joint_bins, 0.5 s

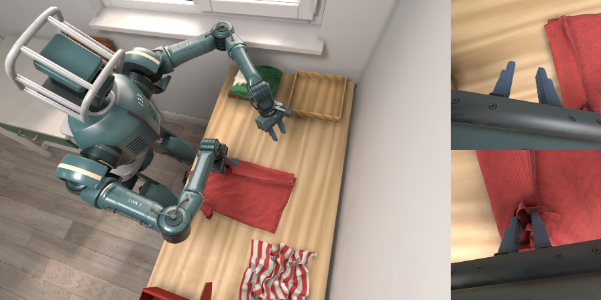R joints 86 11 -107 105 -104 70 93, 363 33 32, 8 7 -99, 9 -99 -6, 19. L joints 87 46 -90 98 -103 66 24, 559 173 144, 37 -20 -91, -50 -86 -2, 34. Torso joints 358. Base. Camera 627 -311 1045, -25 37 -89, 94 29 -14

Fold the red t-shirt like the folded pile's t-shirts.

128 131 128 131 127 128 128 17 128 128 128 128 128 128 128 79 128 128 128 128
